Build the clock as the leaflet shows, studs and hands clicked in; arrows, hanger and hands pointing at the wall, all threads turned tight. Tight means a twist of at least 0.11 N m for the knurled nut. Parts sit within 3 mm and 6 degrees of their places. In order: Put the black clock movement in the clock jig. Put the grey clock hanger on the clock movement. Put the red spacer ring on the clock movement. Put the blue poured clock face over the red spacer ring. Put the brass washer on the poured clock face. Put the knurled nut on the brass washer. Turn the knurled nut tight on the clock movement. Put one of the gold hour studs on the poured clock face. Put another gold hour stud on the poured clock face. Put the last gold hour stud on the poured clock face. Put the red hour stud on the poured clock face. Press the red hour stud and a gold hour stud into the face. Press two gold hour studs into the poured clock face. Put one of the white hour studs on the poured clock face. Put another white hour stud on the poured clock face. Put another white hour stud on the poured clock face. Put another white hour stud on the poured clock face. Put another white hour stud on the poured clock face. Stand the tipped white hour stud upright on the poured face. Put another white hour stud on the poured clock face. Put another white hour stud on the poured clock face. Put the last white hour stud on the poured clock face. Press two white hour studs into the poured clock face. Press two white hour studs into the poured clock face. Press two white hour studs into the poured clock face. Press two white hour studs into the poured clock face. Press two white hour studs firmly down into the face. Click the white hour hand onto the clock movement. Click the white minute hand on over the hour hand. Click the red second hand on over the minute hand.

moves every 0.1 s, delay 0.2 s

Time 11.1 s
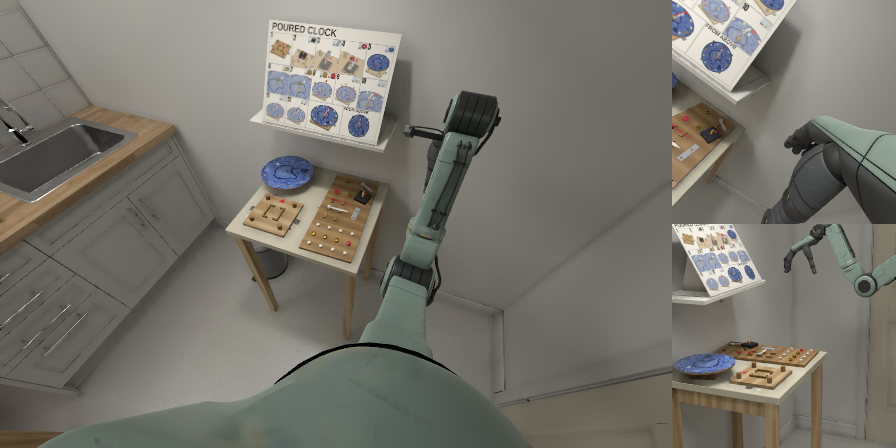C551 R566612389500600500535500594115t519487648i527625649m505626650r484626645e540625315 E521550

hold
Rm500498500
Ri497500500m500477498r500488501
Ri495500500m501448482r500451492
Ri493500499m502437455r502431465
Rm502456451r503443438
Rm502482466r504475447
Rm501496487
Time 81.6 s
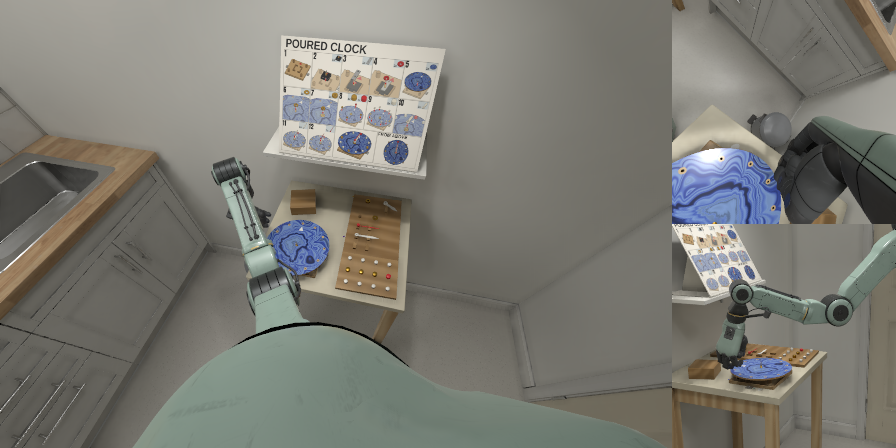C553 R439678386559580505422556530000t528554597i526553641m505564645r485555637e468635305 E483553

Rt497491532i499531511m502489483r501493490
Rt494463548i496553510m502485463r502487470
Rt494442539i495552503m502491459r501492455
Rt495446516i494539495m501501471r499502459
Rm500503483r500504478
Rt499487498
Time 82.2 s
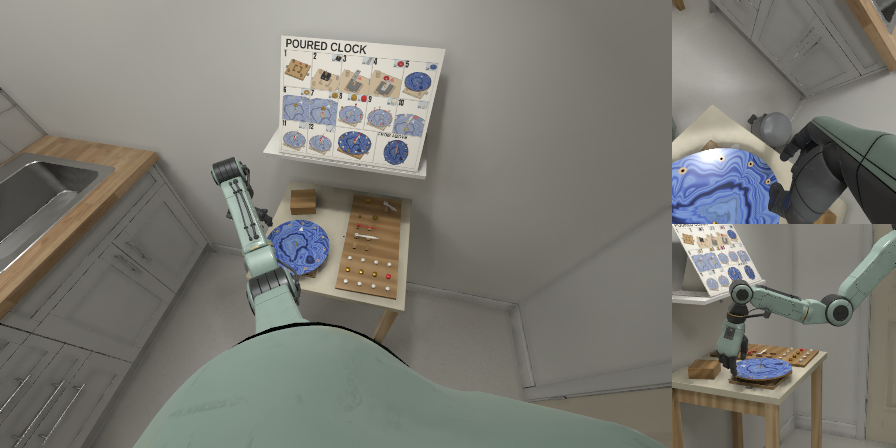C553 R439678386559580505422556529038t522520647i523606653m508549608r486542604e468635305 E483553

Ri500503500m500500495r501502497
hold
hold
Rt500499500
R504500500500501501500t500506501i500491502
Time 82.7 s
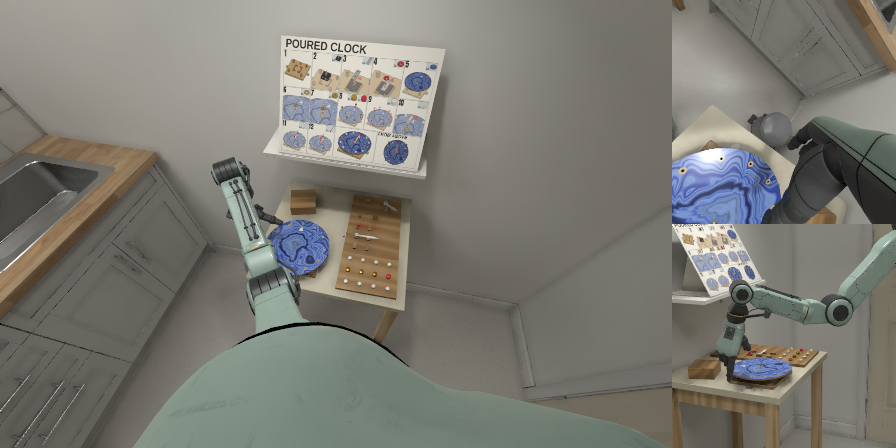C553 R439678386559580505422556529082t519488648i520625648m508552590r487549580e468635305 E483553

R515501501501505503500t500510501i500488502
R529502502502510506500t500513501i500487501
R546503502503516510500i500489500
R558503500504520513500t500507500i500490500
R564501496505522514500i500490496
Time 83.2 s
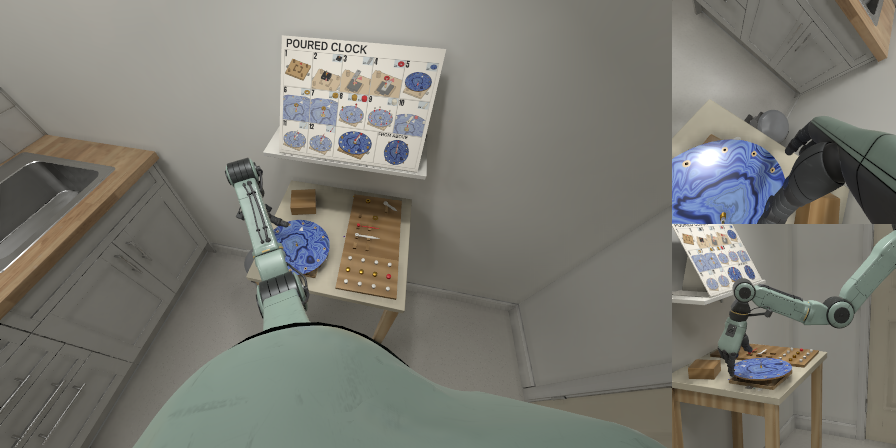C553 R448679387554584500422549539064t519498649i520611650m508552589r487549580e473638304 E483553

R565498491505523514500t500502498i500490490
R564495485506524514500t500505500i501490486
R563493480507524514500t500507499i502491485
R560489474507524513500t500509495i502491491
R557486470507523513500t501510488i502491496
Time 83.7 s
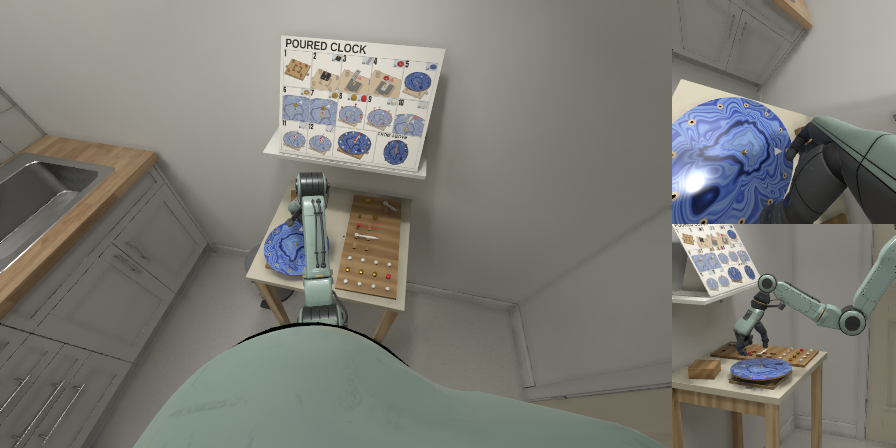C553 R482678382526596492437523574046t520507649i521592637m508552589r487549580e494650292 E483553

R552483467507522513500t502511482i501494499
R545484473507522511500t502510486i501495500
R534491497504524506500t501510492i500496500
R527498521501525501500t500510498
R525502534500527499500
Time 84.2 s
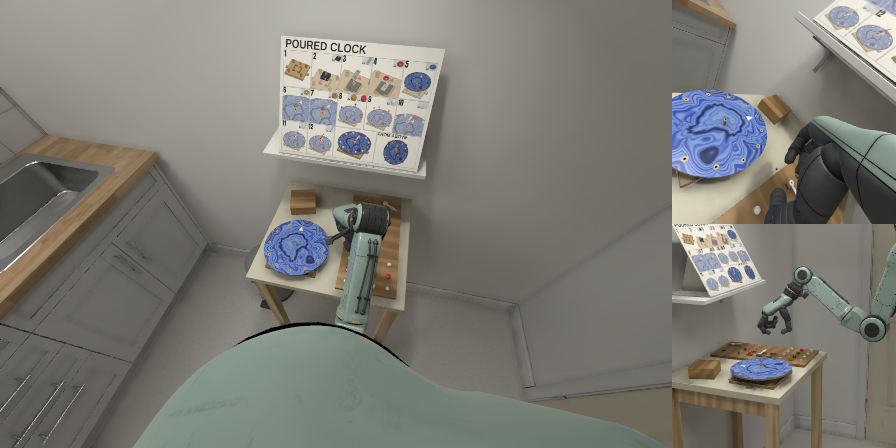C553 R509670369500600501472499596023t522524630i523581631m508552589r487549580e505659271 E483553

R526501536500528499500t500503500
R525500534500528499500t501501500
R524500532501528498500t500498499i500499499
R524505531502528498500t501502498i501496498m500500499r500500498
R523512532502528498500t500502500i500501500m500501500r500500499
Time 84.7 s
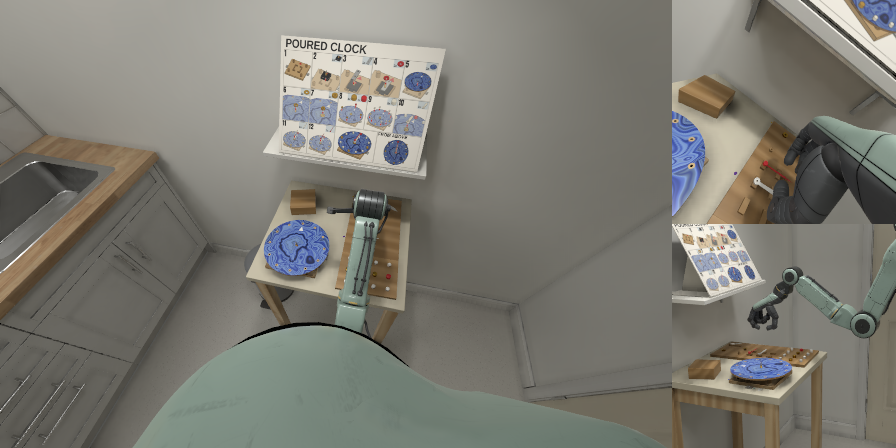C553 R523671386499600501524499597014t522532629i523579631m508552589r487549580e507656279 E483553

R523523533501528498500i500501501
R522531531501526498500m500500501r500500501
R519534527501523498500
R515532522501520498500
R510524515501514498500
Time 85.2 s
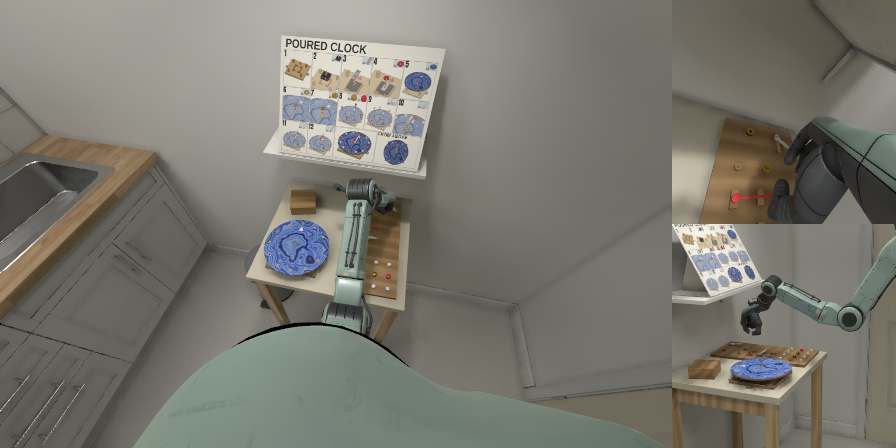C553 R536682402501600502568498573013t522534629i523579631m508552590r487549580e506650292 E483553

R505514509500508498500
R501506505
hold
R499499500501500500500
hold
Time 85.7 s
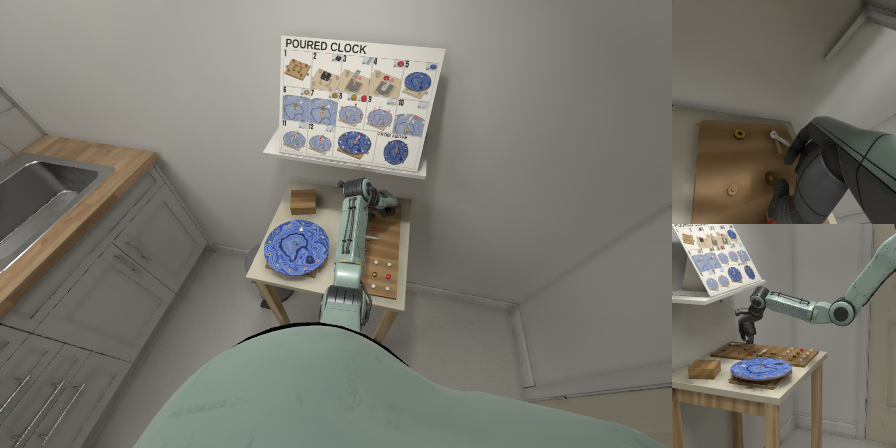C553 R540691408503600502581496559012t522534629i523579631m508552590r487549580e506645300 E483553

hold
R499509503
R499517505
R499518504
R499513502
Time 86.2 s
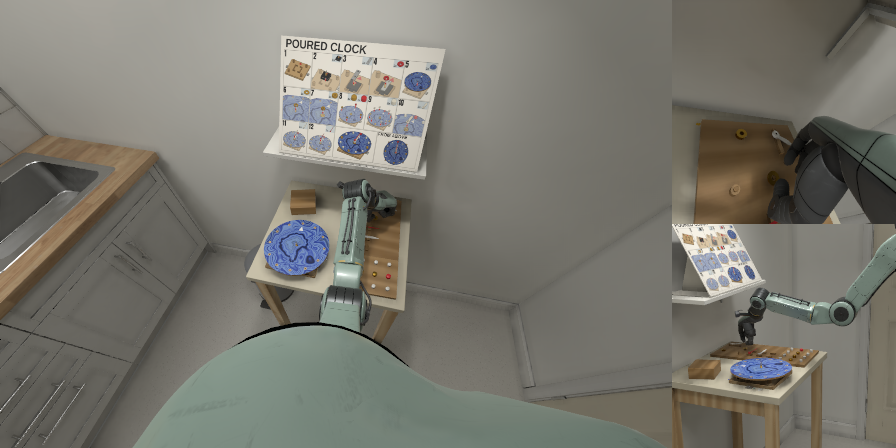C553 R540694409503600502581496559012t522534629i523579631m508552590r487549580e506645301 E483553

R499507500
R500502499
hold
hold
Rt500502500i500498500
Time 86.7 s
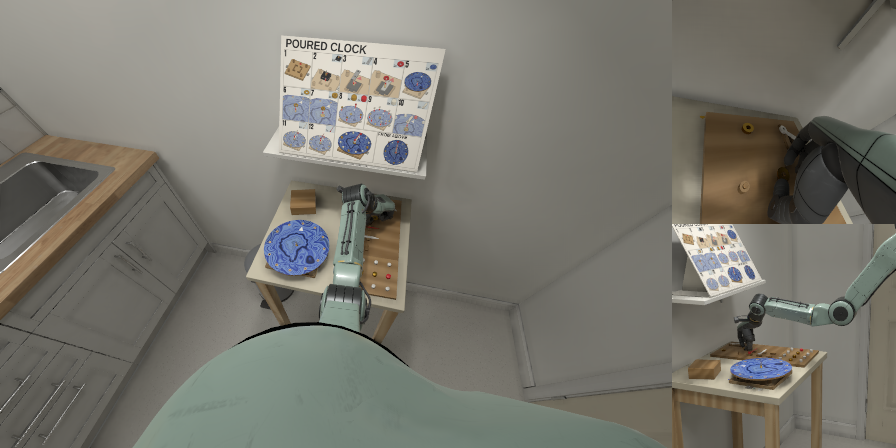C553 R540699409503600502581496559012t522534629i523579631m508552590r487549580e506644301 E483553

Rt500505500i500495500
Ri500495500
Ri501495500
Rt500497500i501495500
Rt500498499i500499499
Rt500501498i500498498m500500498r500500498
Ri500498498m500499496r500500496
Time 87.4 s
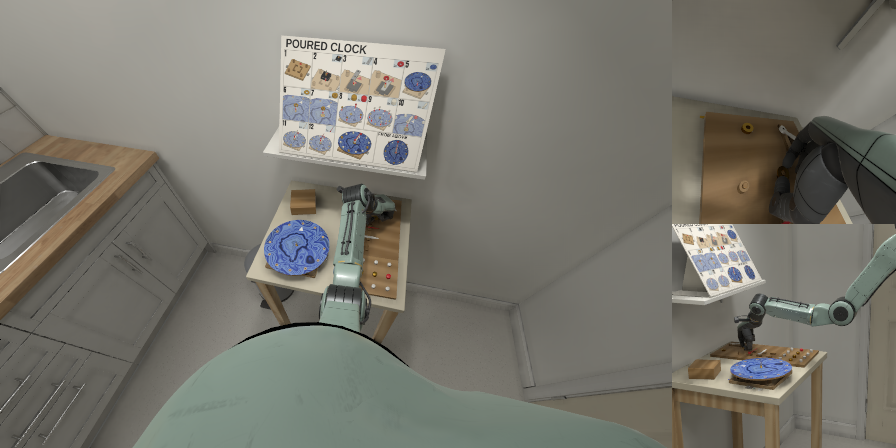C553 R540698409503600503581496559006t522537629i524573631m508552590r487549580e506645301 E483553

R500499500t500504499i500497499
R500493500m500500496r500500496
R498487500m500500496r500500497
R490486496500499500500i500497499m500500496r500500497
R479487490500498500500t500503499m500500497r500501497
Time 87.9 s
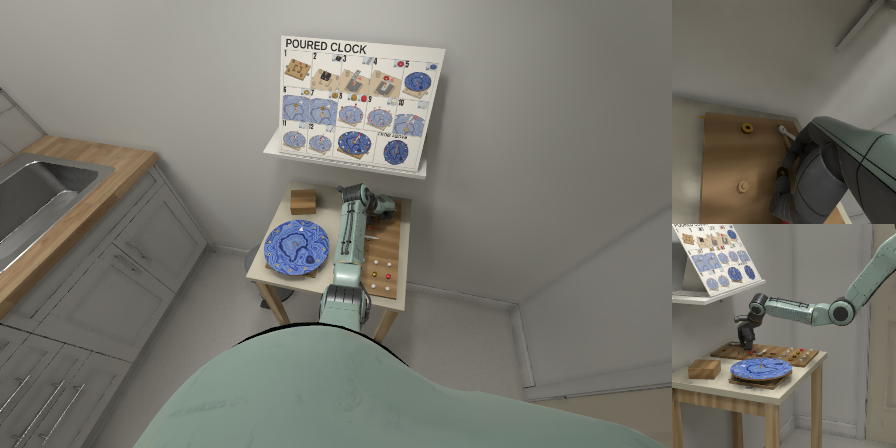C553 R540697409503600502581496559004t522538628i524571630m508552585r487549575e506645301 E483553

R466484484500497500500i501496499m500501498
R457481480499497500500
R452483477499496500500
R450486476500496500500m500501499r500501499
R448492475500496500500
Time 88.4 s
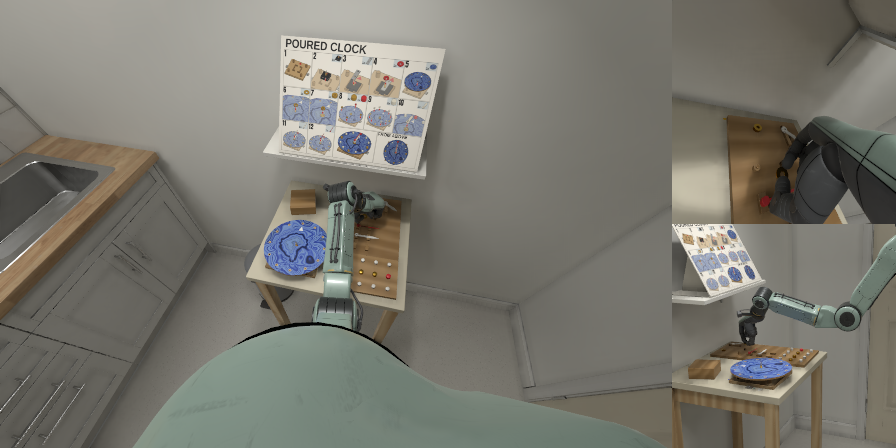C553 R526688403503600503578496562004t522538628i524571630m508552580r487550571e501649294 E483553

R447496475499496500500
R448499475499495501500
R448500476499495501500
R448501475499496501500
R448501475499496500500
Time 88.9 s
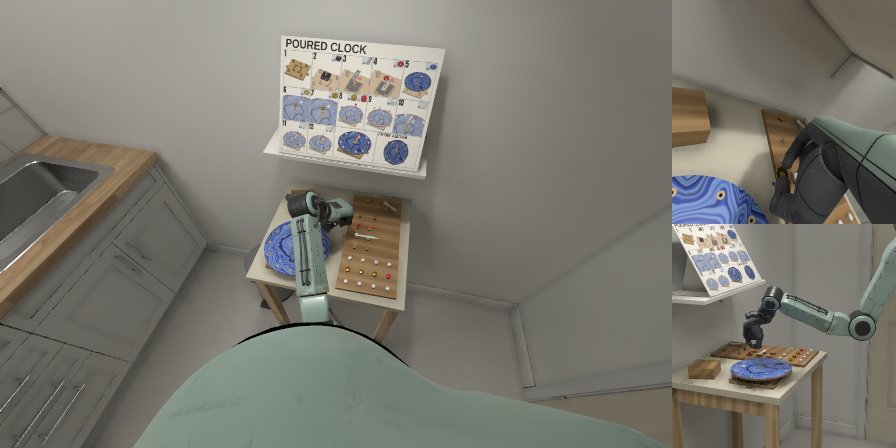C553 R498684389503600504573495568005t522538628i525571630m508553580r487551570e492655282 E483553

R452501477499496500500
R458500481499496501500
R470500487
R482501492
R492501496
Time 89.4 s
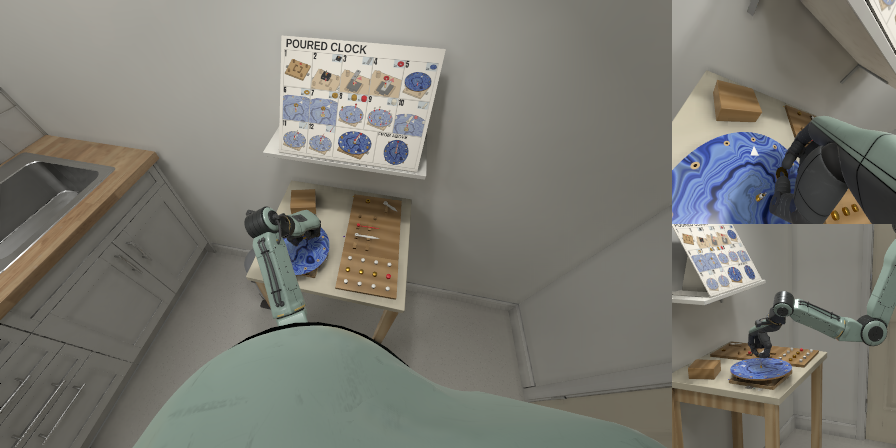C553 R472684376503600504568495573005t522538628i525571630m508553580r487551570e486657274 E483553

R498500499500499500500
R500500500
hold
hold
R500503500
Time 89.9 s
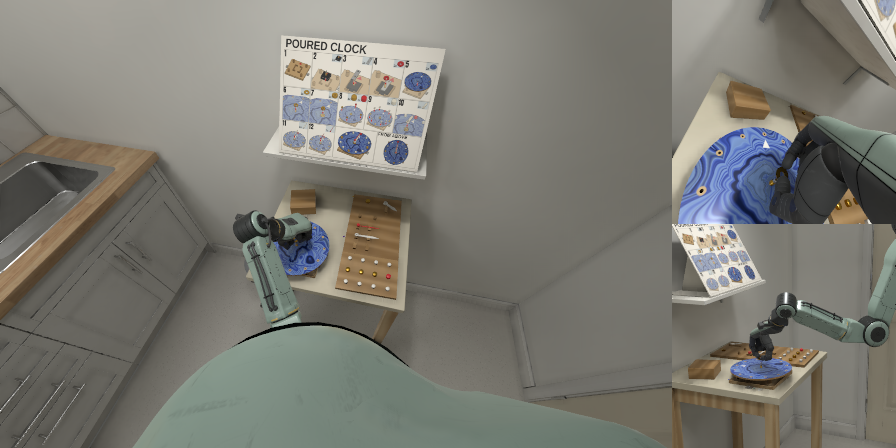C553 R467684373503600503567496574005t522538628i525571630m508553580r487551570e484657273 E483553

R500507499
R500512499
R499516499
R499516500
R500513500
R500509499t502504499
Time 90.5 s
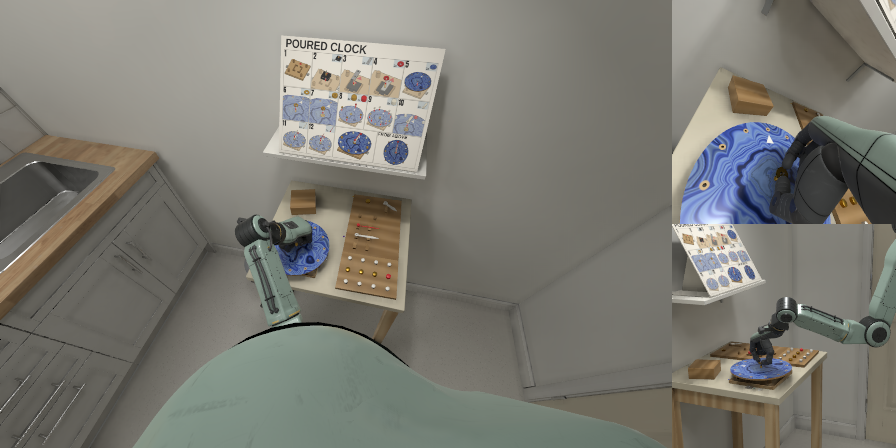C553 R467690373503600503567496574005t522538628i525571630m508553580r487551570e485658271 E483553

hold
hold
R500503500
R500495502
R500492501
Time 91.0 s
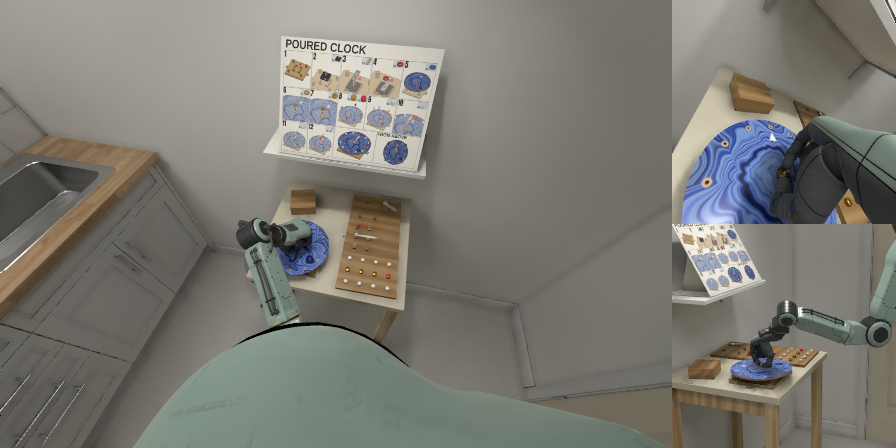C553 R467692373502600504567496574005t522538629i525570630m508553580r487551570e485658271 E483553

hold
R499499499
hold
R500500499
R501500498
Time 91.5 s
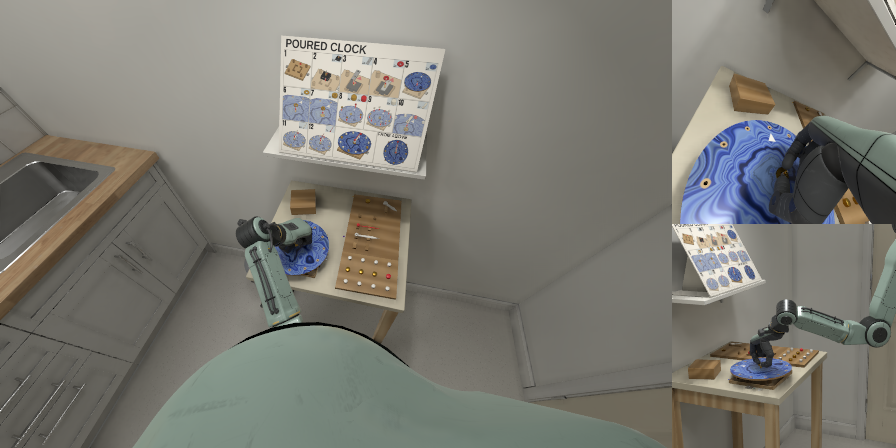C553 R467690373503600503567496574005t523538629i525570630m508553580r487551570e485658272 E483553

R502500499
hold
R501501501
hold
R500500501
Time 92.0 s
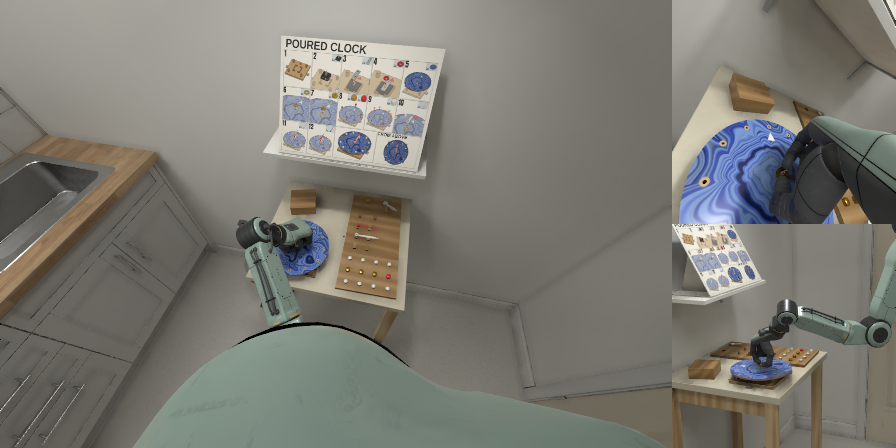C553 R467690373503600503567496574005t523538629i525570630m508553580r487551570e485658271 E483553

R499500501
hold
R499501499
R500505499
R500508500
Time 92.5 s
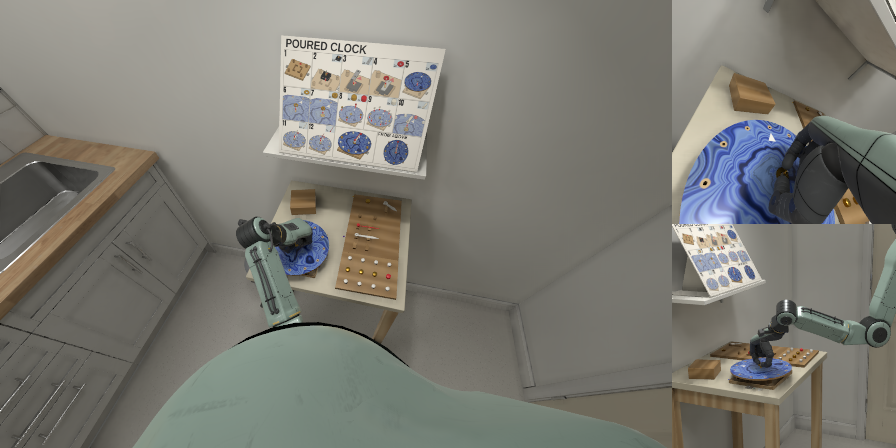C553 R467690373503600503567496574005t523538629i525570630m508553580r487551570e485658271 E483553

R500506500
hold
hold
Rt500502499i500498499
Rt500500501i500499500
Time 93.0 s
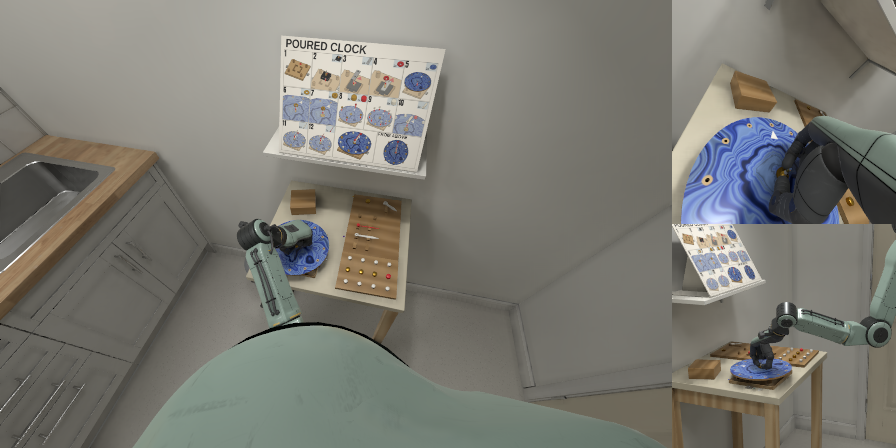C553 R467692373503600503567496574005t523538629i525570630m508553580r487551570e485658271 E483553

Rt500499500i500501500
hold
Rt500498500i500502500
Rt500497500
Rt500495501i500504500
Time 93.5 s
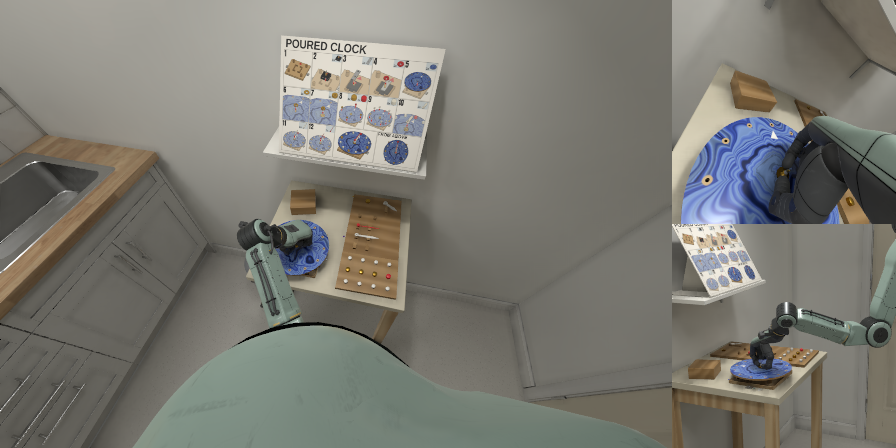C553 R467693373503600503567496574005t523538628i525571630m508553580r487551570e485658271 E483553

hold
R500498500t500496501i499503500
R500492500
R500483500t500499500m500500501r500500501
R501475501500500501500t500502500i500501500m500499505r500498505
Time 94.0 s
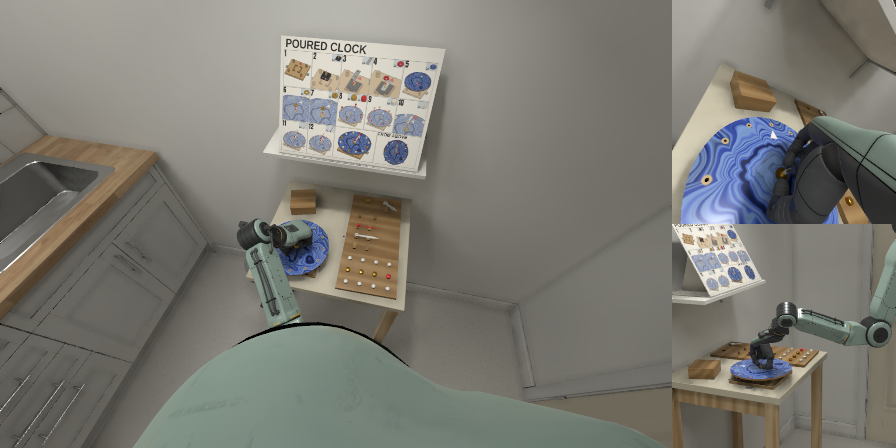C553 R467692373503600503567496574013t523533629i524575630m508553580r487551570e485658271 E483553

R511474506501500502500t500504500m500500507r500499506
R530478515502500502500t499503500m500500507r500499506
R544486522502500503500r500499504
R551494526503500503500m500500503r500499503
R553498527504500503500
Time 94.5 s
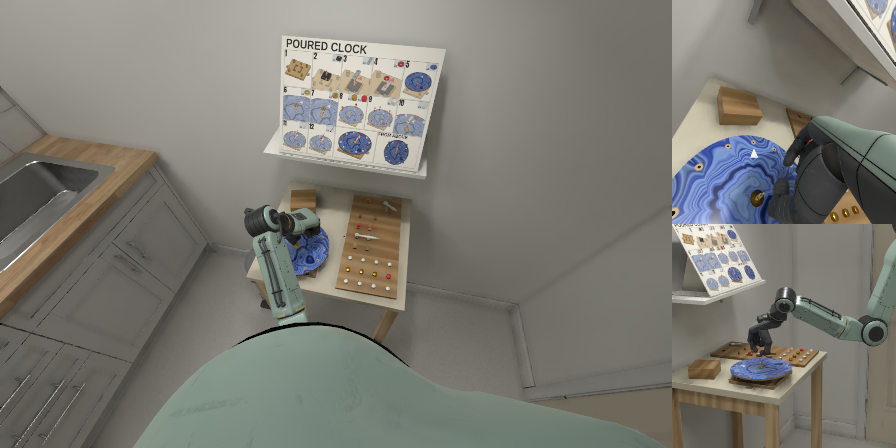C553 R476680378500600505567496574010t522535629i524576630m508553587r487549577e486657274 E483553

R552499527504500503500
R552500527504500503500
R552500526504500503500
R552501526504500503500
R552501527504500503500
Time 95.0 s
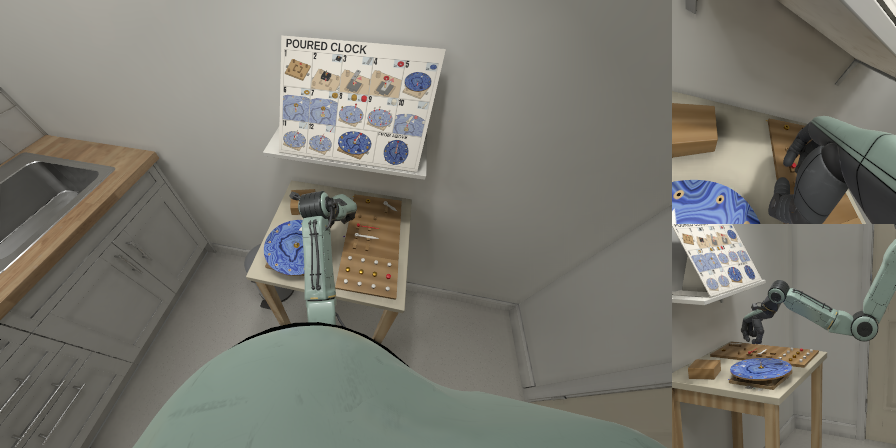C553 R504679393493599510567497574010t522536629i524577630m508553589r487548579e496656281 E483553

R550508526504500502500
R545519523504500502500
R533526525503500502500
R519528531503500502500
R511524538504501502500
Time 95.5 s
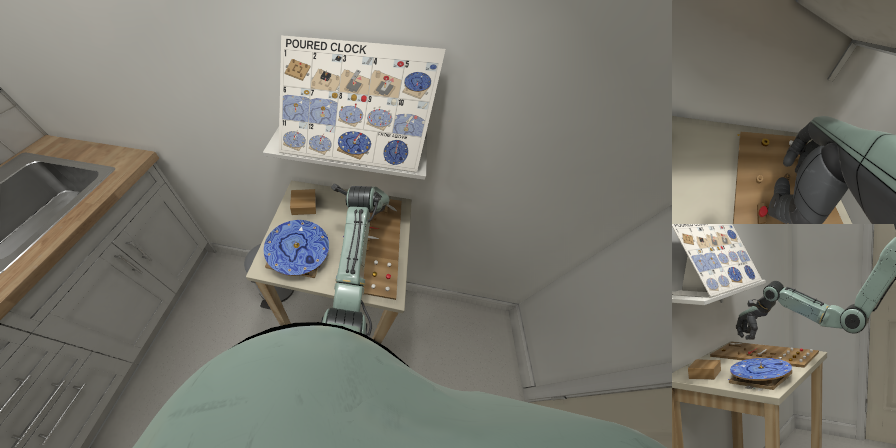C553 R531686409486598516566497575010t522536629i524577630m508553589r487548579e508650292 E483553

R508514541504501502500
R507505539503500502500
R505501529
R503500517502500501500
R500500507
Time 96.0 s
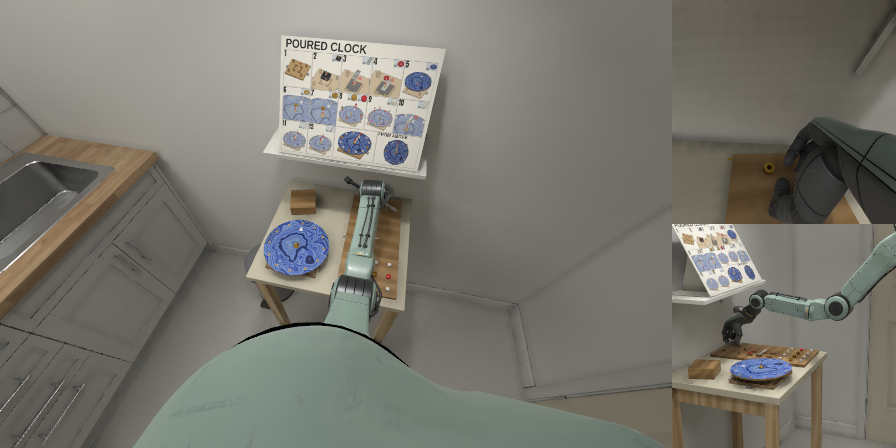C553 R536693428482596520567497575010t522536629i524577630m508553589r487548579e512641305 E483553

hold
hold
hold
R495508504t500497500i499503500
R492516508
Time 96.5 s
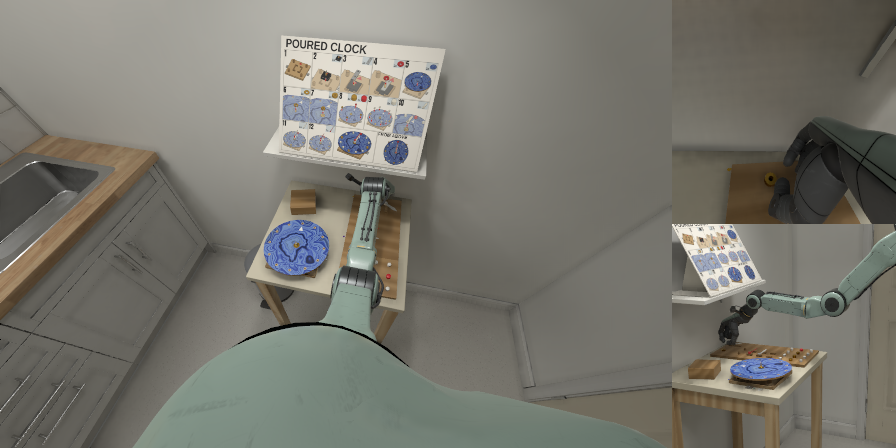C553 R536693431482596521567496574010t522536629i524577630m508553589r487548579e513638309 E483553

R493517507
R496513504
R499508500
hold
hold
